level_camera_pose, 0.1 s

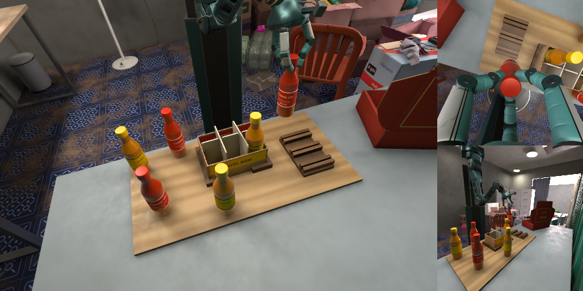R 166 324 557, 18 95 -25, -98 16 -10, 19, tips 0 -17 152, 15 9 152, -17 10 151. Base. Camera 1398, -6 75 66, 100 8 0
R541581389518595475402516490019t500500500i500500500m500500500 B500500500

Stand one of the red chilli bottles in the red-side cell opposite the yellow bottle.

R531576384513596474401514503005t500523487i472485481m527485482
